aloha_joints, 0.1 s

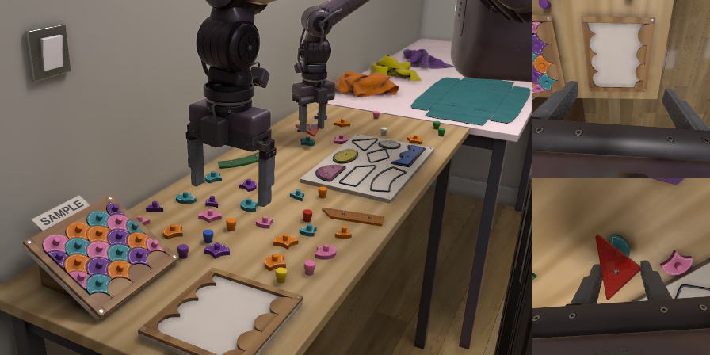R joints 84 64 -117 86 -57 -1 -20, 449 -415 57, 0 0 -100, -75 -66 0, 49. L joints 129 63 -142 98 -71 14 -172, 463 409 236, 0 0 -100, -93 36 0, 110. Torso joints 841. Base. Camera 251 1197 609, 18 -90 -40, -98 -20 1
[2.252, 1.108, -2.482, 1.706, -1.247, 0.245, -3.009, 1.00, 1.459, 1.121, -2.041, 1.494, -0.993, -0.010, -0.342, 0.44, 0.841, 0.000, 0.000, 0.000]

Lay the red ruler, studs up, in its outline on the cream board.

[2.252, 1.108, -2.482, 1.706, -1.247, 0.245, -3.009, 1.00, 1.472, 1.149, -2.061, 1.531, -0.986, -0.021, -0.494, 0.36, 0.841, 0.000, 0.000, 0.000]
